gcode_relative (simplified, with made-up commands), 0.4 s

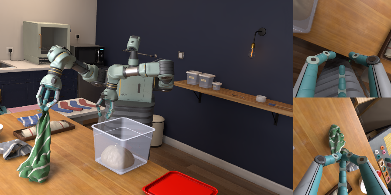R 692 -352 1165, 43 -15 -89, -18 -98 8, 0, tips 0 -9 146, 4 3 143, -6 6 144. L 371 -121 1046, 15 -14 -98, 17 -97 17, 39, tips 0 28 147, 24 -14 147, -24 -14 146. Base. Camera 1942 76 1579, -97 1 -25, -1 100 9

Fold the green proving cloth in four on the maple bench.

T1 G91 G1 X-27.6 Y16.0 Z52.8 A0.2 B3.0 C-1.2 S0.0
T2 G91 G1 X-1.0 Y-9.6 Z10.7 A-4.2 B-2.9 C2.4 S43.5
T2 M100 (thumb) 0.0 2.0 0.0
T2 M100 (index) 2.0 -1.3 0.1
T2 M100 (middle) -2.9 -1.6 0.1
